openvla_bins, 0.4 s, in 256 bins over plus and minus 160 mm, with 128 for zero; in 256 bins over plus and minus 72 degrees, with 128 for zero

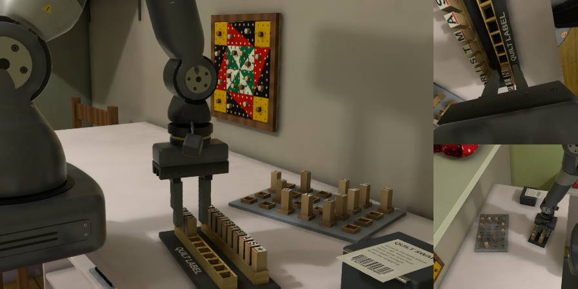R -42 116 833, -1 98 22, -93 8 -37, 32. Base. Camera 351, 1 -98 -21

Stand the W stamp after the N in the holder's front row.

151 106 145 128 118 126 74 128 128 128
